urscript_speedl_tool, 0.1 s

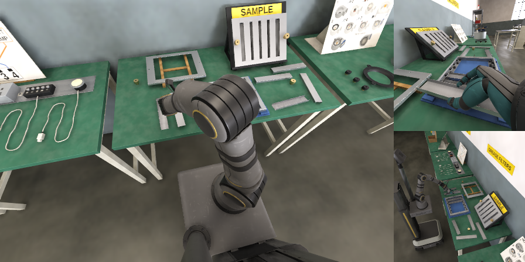R -17 517 505, -12 65 75, 99 0 16, 19, tips 13 17 104, 12 61 105, 6 38 53. Base. Camera 601, 0 86 50, 100 0 0

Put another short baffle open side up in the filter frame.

speedl(in_tool([0.000, 0.004, -0.001, 0.00, 0.00, 0.00]), a=5)
rq_move(243)
set_thumb([0.000, 0.000, 0.000])
set_index([0.000, 0.000, 0.000])
set_middle([0.000, 0.000, 0.000])
set_base([-0.033, -0.193, 0.00])
